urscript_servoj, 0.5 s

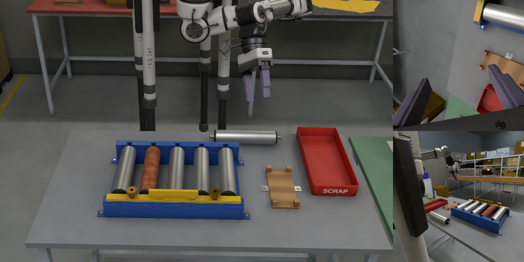R joints -71 105 71 119 93 75 26, 753 43 333, 58 -5 -81, -81 -20 -56, 76. Torso joints 661. Base. Camera 1815 -417 989, -80 22 -56, 25 97 1
servoj([-1.2393, 1.8299, 1.2310, 2.0788, 1.6303, 1.3057, 0.4497])
rq_move(80)
set_torso([0.661])
set_base([0.000, 0.000, 0.0000])

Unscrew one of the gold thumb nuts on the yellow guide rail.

servoj([-0.8425, 1.8319, 1.4720, 1.7477, 1.5279, 1.4062, 1.2547])
rq_move(116)
